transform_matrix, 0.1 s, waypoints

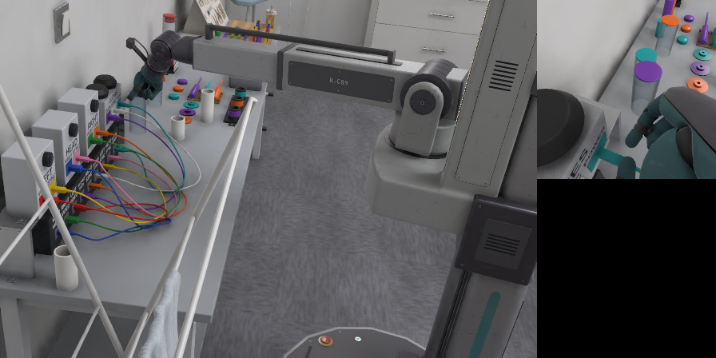R 868 -127 175, 42 37 -83, 26 -92 -29, 0, tips 15 35 103, 19 61 104, 7 33 70, -7 28 65, -17 31 57. Base. Camera 52 1366 874, 22 -85 -48, -95 -30 10
matrix: 0.869 0.258 0.423 0.868 0.092 -0.923 0.374 -0.127 0.487 -0.286 -0.825 0.175; gripper: 0.000; thumb: 0.015 0.035 0.103; index: 0.019 0.061 0.104; middle: 0.007 0.033 0.070; ring: -0.007 0.028 0.065; little: -0.017 0.031 0.057
base: 0.000 0.000 0.000

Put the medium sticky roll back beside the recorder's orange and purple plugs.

matrix: 0.870 0.255 0.421 0.849 0.090 -0.923 0.374 -0.134 0.484 -0.287 -0.826 0.193; gripper: 0.004; thumb: 0.017 0.030 0.104; index: 0.018 0.065 0.105; middle: 0.007 0.033 0.079; ring: -0.008 0.030 0.071; little: -0.018 0.031 0.066
